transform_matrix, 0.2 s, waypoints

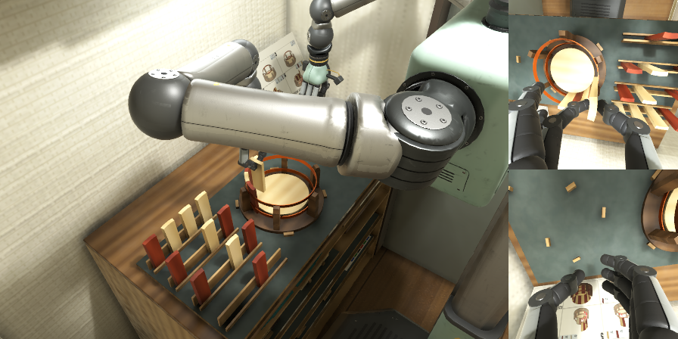R 562 -260 199, 0 0 -100, 3 100 0, 24, tips 0 -22 145, 23 20 146, 0 20 146, -23 20 146. L 470 139 262, 1 -12 -99, -5 99 -12, 5, tips 0 13 144, 23 -78 145, 0 -10 146, -23 -79 145. Base. Camera -62 683 951, 51 -52 -68, -74 -67 -5
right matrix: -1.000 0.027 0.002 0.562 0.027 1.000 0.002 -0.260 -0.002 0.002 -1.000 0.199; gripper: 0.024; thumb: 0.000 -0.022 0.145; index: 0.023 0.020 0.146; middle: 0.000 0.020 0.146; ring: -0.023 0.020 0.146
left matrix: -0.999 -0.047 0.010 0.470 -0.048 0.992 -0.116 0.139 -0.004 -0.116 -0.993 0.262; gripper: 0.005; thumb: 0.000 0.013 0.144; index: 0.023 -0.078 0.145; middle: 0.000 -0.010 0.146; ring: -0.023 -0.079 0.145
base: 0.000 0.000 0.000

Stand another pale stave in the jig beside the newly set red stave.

right matrix: -1.000 0.027 0.002 0.562 0.027 1.000 0.002 -0.261 -0.002 0.002 -1.000 0.199
left matrix: -0.999 -0.037 0.008 0.469 -0.037 0.992 -0.117 0.138 -0.004 -0.117 -0.993 0.249; gripper: 0.000; thumb: 0.000 0.001 0.139; middle: 0.000 0.008 0.137
base: 0.000 0.000 0.001
